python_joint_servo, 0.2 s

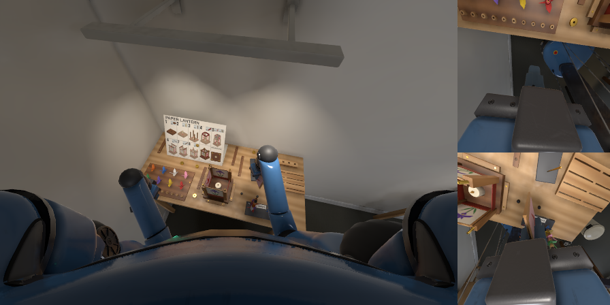R joints -11 0 116 0 -114 -5, 419 -148 238, 4 0 -100, 29 -96 1, 8. L joints 31 -10 123 0 -112 -47, 319 360 217, 0 1 -100, -28 -96 -1, 0. Torso joints 839. Base. Camera 100 0 965, 54 0 -84, 0 -100 0
right.servo_j([-0.199, -0.004, 2.032, -0.004, -1.990, -0.094])
right.gripper.move(0.008)
left.servo_j([0.538, -0.182, 2.142, -0.005, -1.957, -0.819])
left.gripper.move(0.000)
torso.move(0.839)
base.move(0.000, 0.000, 0.000)

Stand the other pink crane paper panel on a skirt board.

right.servo_j([-0.321, -0.010, 2.094, 0.007, -1.985, 0.191])
right.gripper.move(0.000)
